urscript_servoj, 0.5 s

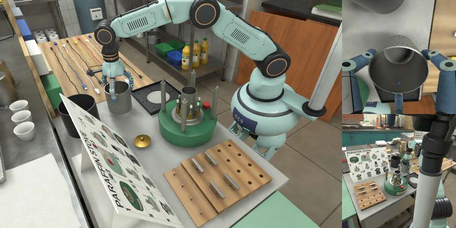R joints 29 42 58 5 72 94, 539 -304 94, -1 0 -100, -57 -82 0, 99, tips 0 -59 147, 49 29 147, -49 28 147. Torso joints 216. Base. Camera 789 478 627, -43 -64 -64, -83 56 0
servoj([0.5106, 0.7250, 1.0125, 0.0896, 1.2580, 1.6425])
rq_move(78)
set_thumb([0.000, -0.059, 0.147])
set_index([0.049, 0.029, 0.147])
set_middle([-0.049, 0.028, 0.147])
set_torso([0.216])
set_base([0.000, 0.000, 0.0000])

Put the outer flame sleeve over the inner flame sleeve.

servoj([0.5111, 0.6259, 0.9031, 0.0855, 1.4662, 1.6609])
rq_move(104)
set_thumb([0.000, -0.041, 0.146])
set_index([0.026, 0.015, 0.144])
set_middle([-0.027, 0.015, 0.144])
set_base([0.000, 0.000, -0.0001])
